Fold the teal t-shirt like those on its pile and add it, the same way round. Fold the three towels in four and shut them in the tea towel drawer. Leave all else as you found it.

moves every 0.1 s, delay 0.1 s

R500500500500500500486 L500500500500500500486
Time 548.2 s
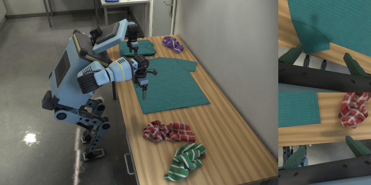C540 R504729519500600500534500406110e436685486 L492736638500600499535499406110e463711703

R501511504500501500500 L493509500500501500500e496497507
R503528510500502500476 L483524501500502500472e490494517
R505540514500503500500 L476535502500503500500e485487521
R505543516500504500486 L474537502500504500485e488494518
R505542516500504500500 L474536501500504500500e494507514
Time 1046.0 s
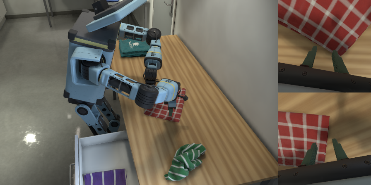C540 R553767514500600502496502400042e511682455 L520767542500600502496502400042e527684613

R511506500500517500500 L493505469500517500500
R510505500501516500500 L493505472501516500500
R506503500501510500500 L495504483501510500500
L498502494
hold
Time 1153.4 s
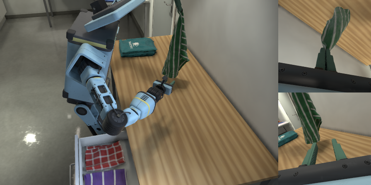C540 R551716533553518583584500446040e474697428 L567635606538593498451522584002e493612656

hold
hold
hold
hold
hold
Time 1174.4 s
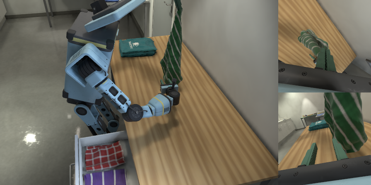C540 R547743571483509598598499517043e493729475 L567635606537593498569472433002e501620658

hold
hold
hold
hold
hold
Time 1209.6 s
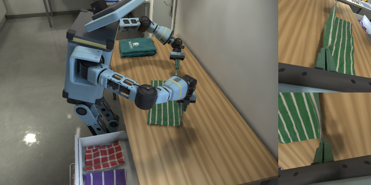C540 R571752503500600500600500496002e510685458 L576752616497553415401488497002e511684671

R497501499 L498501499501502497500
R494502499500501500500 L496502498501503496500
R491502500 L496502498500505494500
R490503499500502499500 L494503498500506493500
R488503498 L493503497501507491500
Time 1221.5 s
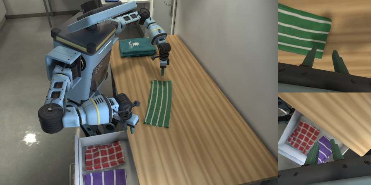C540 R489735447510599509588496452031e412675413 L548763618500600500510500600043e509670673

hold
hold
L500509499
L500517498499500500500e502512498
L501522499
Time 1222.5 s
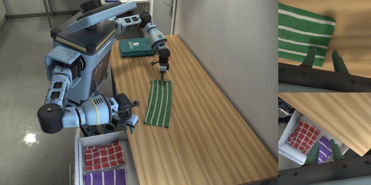C540 R488735447510599509588496452031e412675413 L548776616500600497510503599043e512676670

L500512500
hold
L500500500
hold
hold
L500501500
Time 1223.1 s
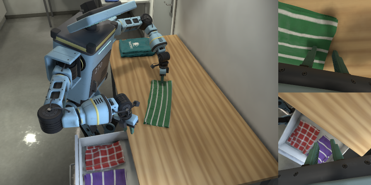C540 R488735447510599509588496452031e412675413 L548781616500600497510503599043e513679668

L500503500
L500504500
L500503500
L500503500
L500503500
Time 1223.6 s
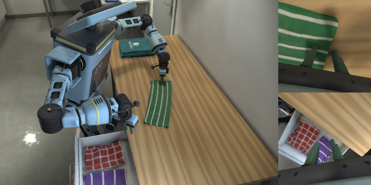C540 R488735447510599509588496452031e412675413 L548782616500600497510503599043e513679668

L500503500
L500503499
L500504500
L500504500
L500504500500500500500
hold
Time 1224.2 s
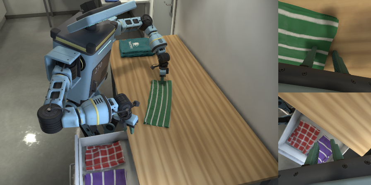C540 R488735447510599509588496452031e412675413 L548783616500600497510503599043e513680668

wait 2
L500503500
L500503500500500500495
L500503499
L500503498501500500492
L499503497
L499503498501500500494
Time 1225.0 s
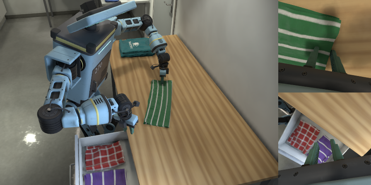C540 R488735447510599509588496452031e412675412 L548783615500600497510503599032e514680667

L499503497
L499503497500500500490
L499503496500500500490
L499504497500500500494
L499503497
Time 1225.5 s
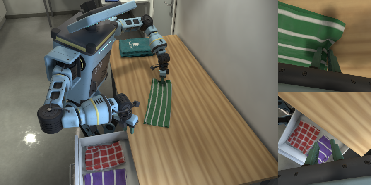C540 R488735447510599509588496452031e412675413 L548783614500600497510503599014e514680667

L499503497500500501495
L499503497
L499504497500500500495
L499503495
hold
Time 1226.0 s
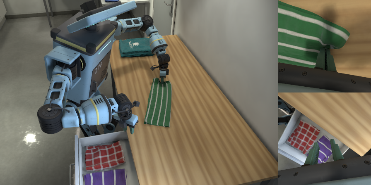C540 R488735447510599509588496452031e412675413 L548783612500600496510504599003e515680666

hold
L499503499
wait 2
L499501498
L499498496501500500500
L499493495
L499488494501500500500
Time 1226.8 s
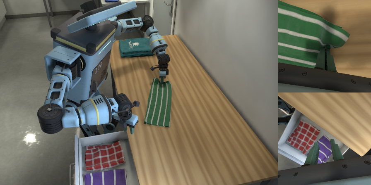C540 R488735447510599509588496452031e412675412 L547783611500600497510503599003e515680665

L499485493501500500500
L499483491502500501500
L498481487
L498479484501500500500
L498479483
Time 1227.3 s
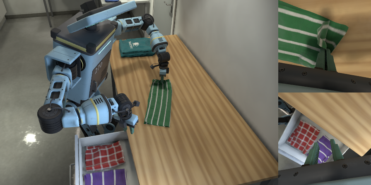C540 R488735447510599509588496452031e412675413 L547774606500600499510501599002e516677664

L498479481
L498481480e508490489
L498482479
L498483478
L497485477
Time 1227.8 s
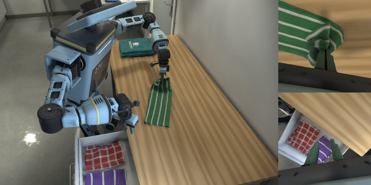C540 R488735447510599509588495452031e412675413 L546763596500600500510500599002e519672660

L498484477
L498485477
L497486476
L497487475
L497489475500501500500
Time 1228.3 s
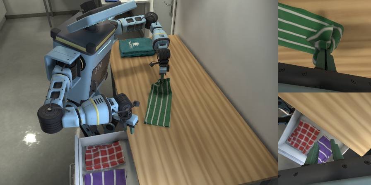C540 R488735447510599509588496452031e412675413 L544755583500600500510500599002e524670652

L497490475
L497491474500501500500e509494479
L497492474500501500500e509493477
L497493476500501500500
L497493479500501500500
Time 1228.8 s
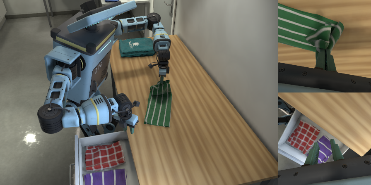C540 R488735447510599509588496452031e412675413 L541750570500600500512500599002e528667641

L498494483500501500500
L498496486
L499497489
L499498493
L500499496500501500500
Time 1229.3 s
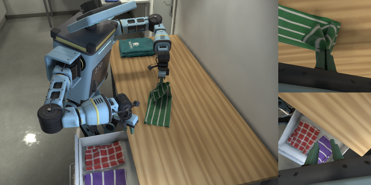C540 R488735447510599509588496452031e412675413 L540747561500600500513500599002e530666634

hold
L500500500
hold
hold
hold
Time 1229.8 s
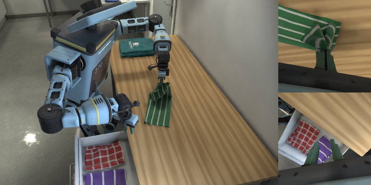C540 R488735447510599509588496452031e412675413 L540747560500600500514500599002e530666633

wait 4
L499492497
L499485493
L499482491
L498483491
L498485490
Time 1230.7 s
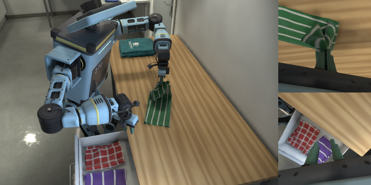C540 R488735447510599509588496452031e412675413 L540742557500600500514500599002e531664631

L498487487
L498490485
L497493483
L498494482500501500500
L498495482
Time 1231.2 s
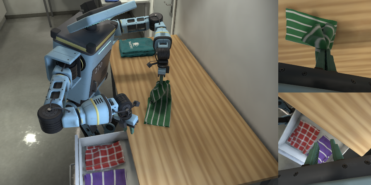C540 R488735447510599509588496452031e412675413 L538735550500600500514500599002e531661625

L498497489
hold
L500500500
hold
hold
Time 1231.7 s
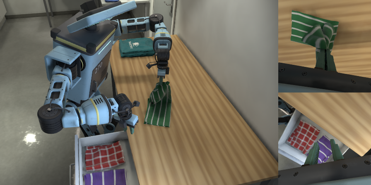C540 R488735447510599509588496452031e412675413 L537734546500600500515500599002e532661621

hold
hold
hold
hold
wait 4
L500501498
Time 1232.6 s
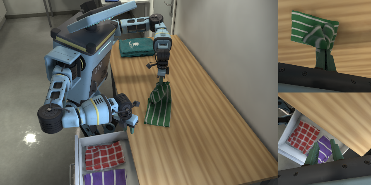C540 R488735447510599509588496452031e412675413 L537734545500600500515500599002e532661621

L499503495
L499504491
L499505489501501500500e501499487
L499507486
L498509483
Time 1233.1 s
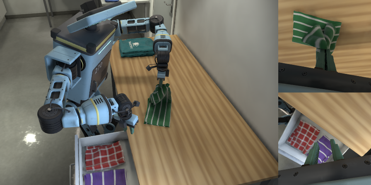C540 R488735447510599509588496452031e412675413 L537736541500600501516499599002e532661617

L497510480500501499500
L497512478
L497514478
L497514479499501500500
L496515480
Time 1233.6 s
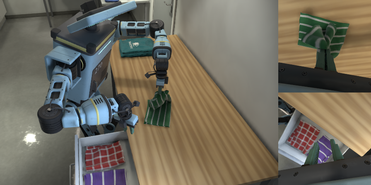C540 R488735447510599509588496452031e412675412 L535742530500600501517499599002e532665606

L496517481
L496518481500501500500
L497518482
L497519483
L497520483
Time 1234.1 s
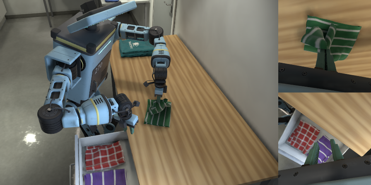C540 R488735447510599509588496452031e412675413 L532752520500600500518500598002e530672595

L496520484
L496519485500501499500
L496518486
L497517488
L498514491
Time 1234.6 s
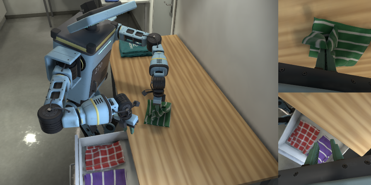C540 R488735447510599509588496452031e412675413 L530762512500600500519500598002e526679585

L498511493
L499509495
L499506496
L500503498
hold
